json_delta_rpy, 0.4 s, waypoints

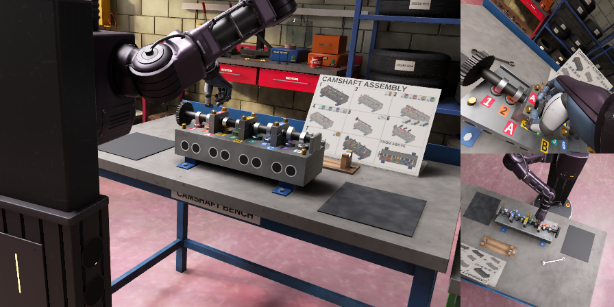R 476 -114 179, 0 0 -100, 97 -26 0, 10, tips 14 23 91, 15 56 91, 6 36 62, -8 34 53, -18 33 48. Base. Camera -676 -611 445, 89 34 -31, 37 -93 5

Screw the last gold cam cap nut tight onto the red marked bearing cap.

{"arm": {"position": {"x": 22.7, "y": -3.1, "z": 5.7}, "rotation": {"roll": 0.1, "pitch": 0.2, "yaw": 28.2}, "thumb": {"thumb_x": -0.2, "thumb_y": -0.2, "thumb_z": 0.0}, "index": {"index_x": 0.0, "index_y": -0.1, "index_z": 0.0}, "middle": {"middle_x": 0.0, "middle_y": 0.0, "middle_z": 0.3}, "ring": {"ring_x": 0.0, "ring_y": 0.0, "ring_z": 2.0}, "little": {"little_x": 0.3, "little_y": -0.3, "little_z": 1.6}}, "base": {"forward": 0.0, "left": 0.1, "turn_left": 0.0}}
